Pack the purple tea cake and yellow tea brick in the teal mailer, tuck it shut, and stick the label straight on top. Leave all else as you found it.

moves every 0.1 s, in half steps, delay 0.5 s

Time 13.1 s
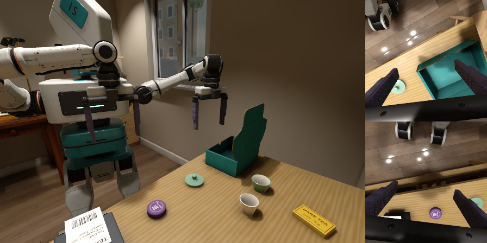C519 R446561384500600500589500545128e376505359 L531568431500600500589500545128e516514504

hold
R500496500 L500496500
R500486500e500486500 L500486500e500486500
R500472500e500472500 L500472500e500472500
R500460500e500462500 L500460500e500460500
R500452500e500456502 L500452500e498454498
R500452500e500456502 L500450500e498454498
R500458500e500460500 L500456500e500458500
R500460500e500460500 L500462500e500460500
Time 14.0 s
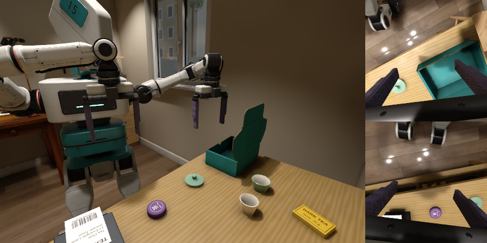C519 R446558384500600500589500545128e376502360 L531565431500600500589500545128e516511504

R500460500e500460500 L500462500e500460500
R500460500e500460500 L500460500e500460500
R500460500e500460500 L500460500e500460500
R500462500e500460500 L500462500e500462500
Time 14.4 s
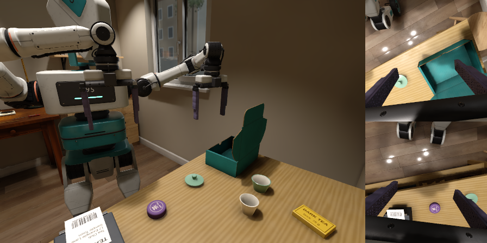C519 R446547384500600500589500545128e376493360 L531554431500600500589500545128e515501503

R500462500e500460500 L500462500e500462500
R500462500e500460500 L500462500e500462500
R500462500e500462500 L500462500e500462500
R500464500e500464500 L500464500e500462500
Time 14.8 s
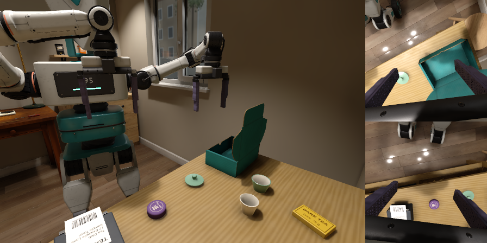C519 R446539384500600500589500545128e376484360 L531545431500600500589500545128e515492503

R500472500e500466498 L500472500e502468502
R500484500e499476496 L500484500e504480501
hold
hold
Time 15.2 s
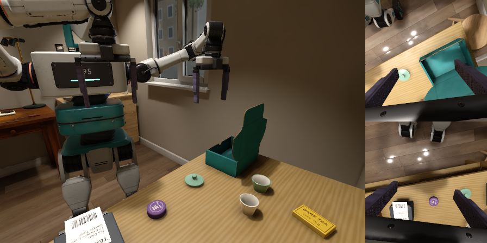C519 R446530384500600500589500545128e376475360 L531537431500600500589500545128e515484503

hold
hold
hold
R500500500 B499500502
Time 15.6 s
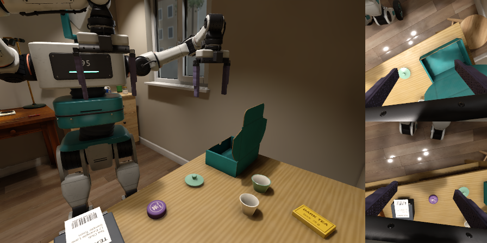C519 R446526384500600500589500545128e376470359 L531533431500600500589500545128e516479504

B497500508
B493500517
B490500526
B486500533
L500500502 B483499541
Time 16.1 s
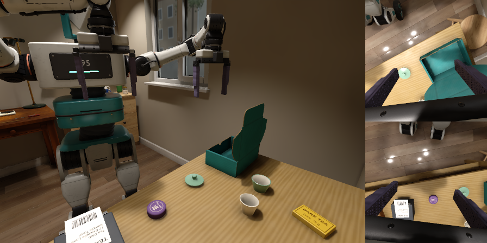C519 R446526384500600500589500545128e376470359 L531533432500600500589500545128e516479504

R500500502 B481499548
B478499555
L500500502 B476499561
R500498502 B473498566
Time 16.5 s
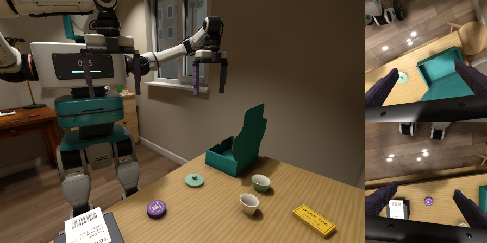C519 R449526392500600500586500551128e381470362 L531533446500600500586500551128e510479517

L498498502 B472498571
B470498575
B469498578
R500500502 B468498580
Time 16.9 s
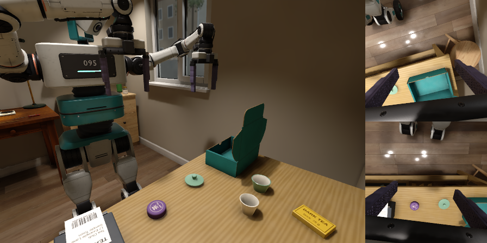C519 R455526411500600500576500565128e392470371 L526533477500600500576500565128e494480544

B467497581
B467497581
B468497581
B468498580
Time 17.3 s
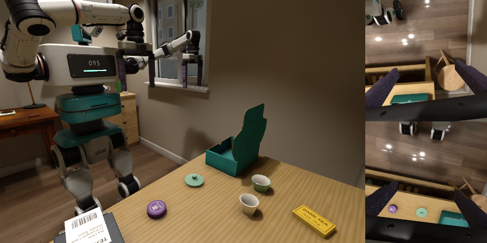C519 R456526438500600500560500580128e405470385 L511533519500600500560500580128e465480576

L500500500 B469498578
B470498575
B471498572
B473498567
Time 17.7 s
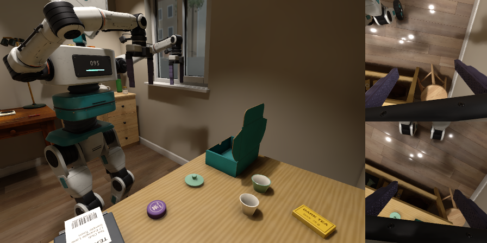C519 R451526467500600500538500592128e414470403 L484533558500600500538500592128e425480603

B476499561
R502500498 B478499555
L502500500 B481499549
B483499542
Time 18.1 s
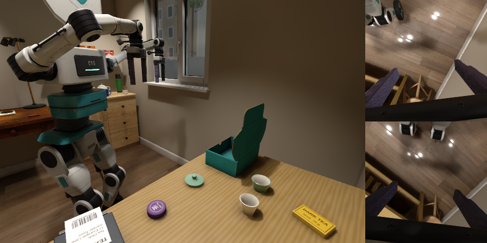C519 R440526492500600500516500599128e419470421 L451533589500600500516500599128e384480619

L502500498 B486500534
B490500525
L502500500 B493500517
R502500498 L504500499 B496500509
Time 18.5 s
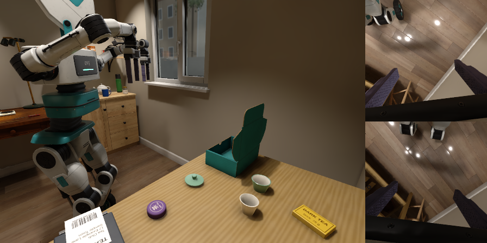C519 R428526509500600500499500600128e420470435 L422533606500600500499500600128e351480624

R502500498 B501500503
B508500501
B515500501
B523500501
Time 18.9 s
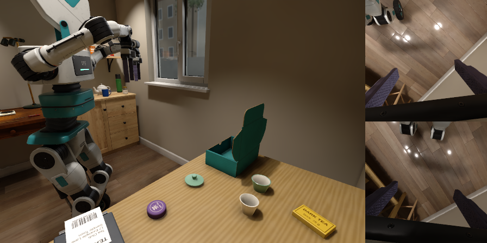C519 R421526516500600500491500600128e419470442 L408533612500600500491500600128e335480624

B530500502
B537500502
B544500502
B550500503
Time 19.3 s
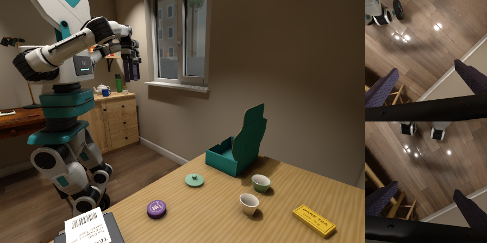C519 R424526517500600500490500599128e423470443 L410533613500600500490500599128e337479624

B556500504
B560500504
B564500503
B566501503
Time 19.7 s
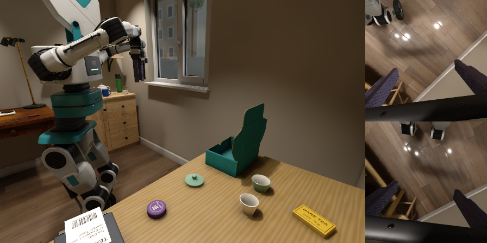C519 R440526519500600500489500599128e438470445 L425533615500600500489500599128e352479626

B569501504
B570500504
B571500504
R500500498 B570500504
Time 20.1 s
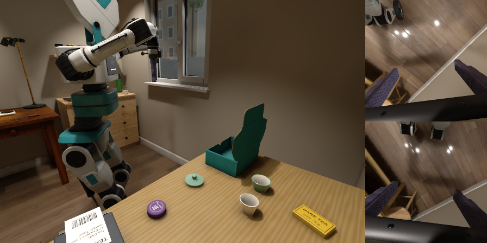C519 R465526523500600500488500599128e465470448 L450533619500600500488500599128e377479629

B569500504
L500500500 B567500504
B563500504
B559500503
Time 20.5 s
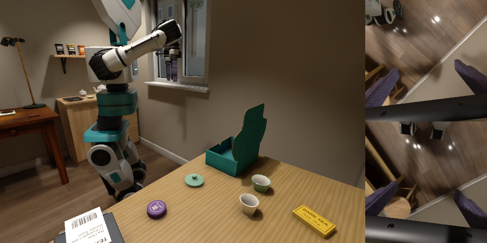C519 R496526528500600500487500599128e496470453 L479533623500600500487500599128e405479633

B555501503
B550501503
B544500503
B537500502
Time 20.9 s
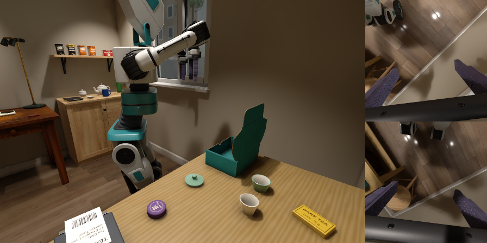C519 R524526533500600500486500599128e526470458 L507533628500600500486500599128e433479637

B530500501
B522500501
B515500501
B507500501
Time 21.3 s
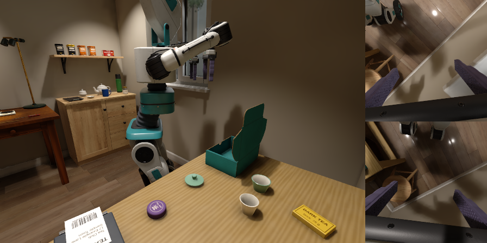C519 R546526537500600500485500599128e548470462 L528533632500600500485500599128e454479640

hold
hold
hold
hold
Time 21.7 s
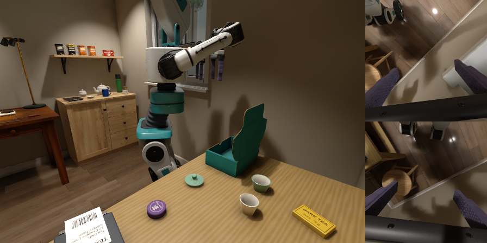C519 R556526539500600500485500599128e558470464 L537533634500600500485500599128e464479642

R508502456498508498469
R516502410495516497500
R516500389495518497500
R514498390496518499500
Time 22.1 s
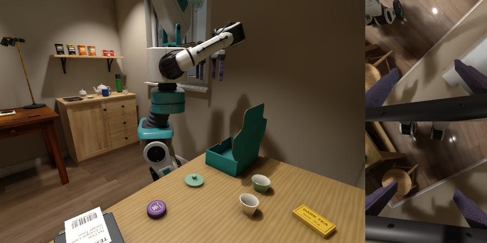C519 R556526539500600500485500599128e559470464 L537533634500600500485500599128e464479642

R513496392494518499500e491496406
R511496392491518498500
R511496392493518497500
R510496390493520497500
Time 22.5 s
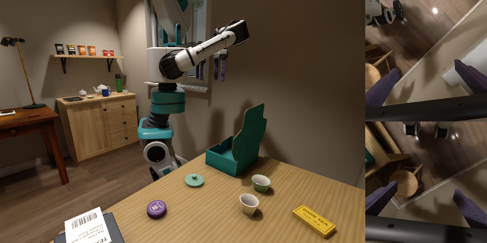C519 R559526523502600498494502600128e560470450 L537533634500600500485500599128e464479642

R512494390493520497500e468504412
R513496392493518495500e454492413
R511496392493518495500e448496416
R511498392493518497500e451510422
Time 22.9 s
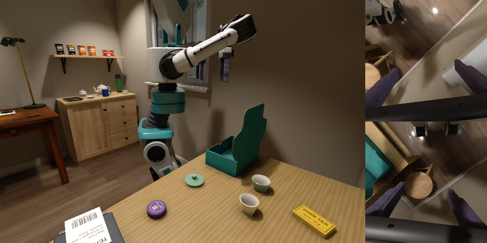C519 R562526500504600494508505600097e558471429 L537533634500600500485500599128e464479642

R513500392495518497500e444510425
R515500392495518495500e442516427
R513502394495518495500e447530434
R515504394493518495500e451538442
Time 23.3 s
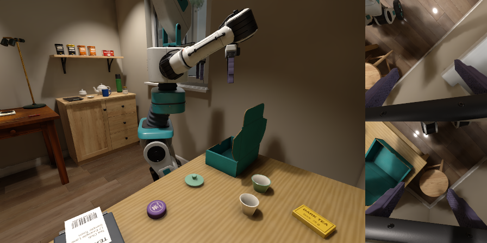C519 R564525476506599490522509597097e548471410 L537533634500600500485500599128e464479642

R517506391493518493500e450540448
R519508393495518493500e449542452
R519510393495518493500
R519512393495518493500
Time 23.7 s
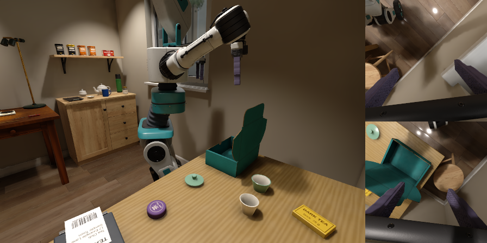C519 R567525452507599487535510593097e536476393 L537533634500600500485500599128e464479642

R521516394495518493500
R521518394495518493500
R523522394493518493500
R524526396495518493500
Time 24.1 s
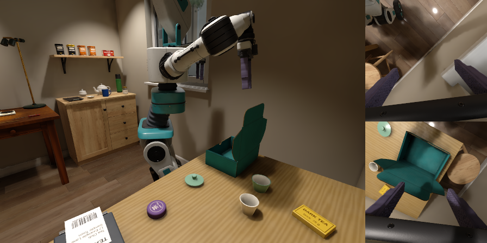C519 R571527429510598483548511587097e524486382 L537533634500600500485500599128e464479642

R526530398495518493500
R526532398495518493500
R527536402494518491500
R527542404494518491500
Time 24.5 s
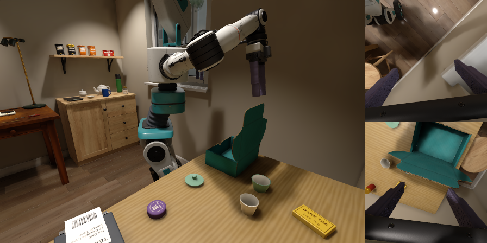C519 R575531406512597478560511579097e515496376 L537533634500600500485500599128e464479642

R529546405494518491500
R530552407496518491500
R529558411496518491500
R527562416496518491500
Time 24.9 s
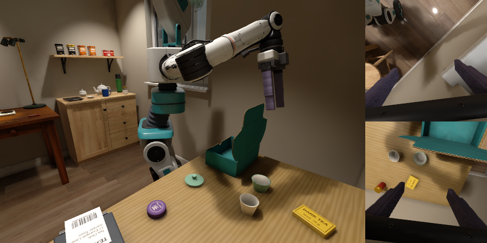C519 R580539384513596475571509570097e508502374 L537533634500600500485500599128e464479642

R526570422496516489500
R525576428496516489500
R523584437496516491500
R523590447496514491500
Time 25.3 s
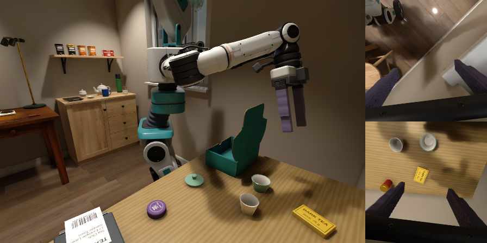C519 R586550365515595471580506560097e504505373 L537533634500600500485500599128e464479642

R517596460
R511596472497502496500
R507592484
R506582497
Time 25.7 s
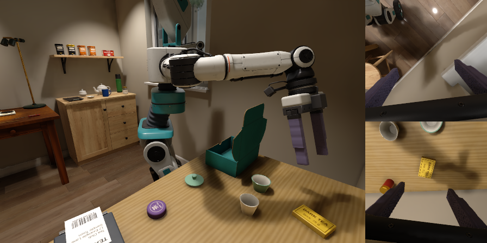C519 R591567349516593467587502549097e504505373 L537533634500600500485500599128e464479642

R502550502
R502516502
hold
hold
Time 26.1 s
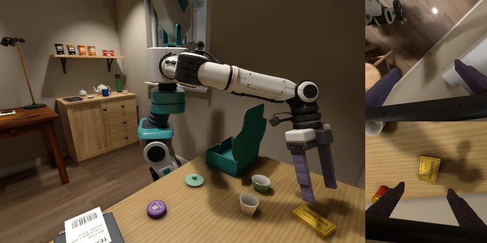C519 R593588342517592465589501545097e509506374 L537533634500600500485500599128e464479642

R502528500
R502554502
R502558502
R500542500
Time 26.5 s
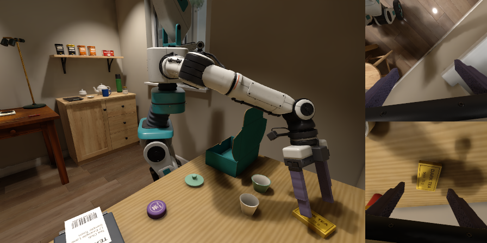C519 R593594342518592465589500546097e511506375 L537533634500600500485500599128e464479642

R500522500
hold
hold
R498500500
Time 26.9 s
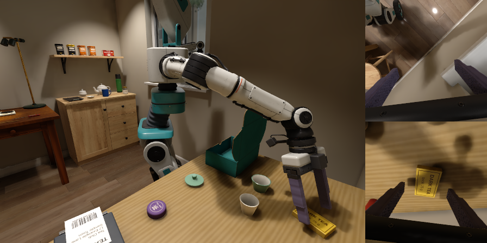C519 R593603342518592465589500546097e515507376 L538533634500600500485500599128e464479642

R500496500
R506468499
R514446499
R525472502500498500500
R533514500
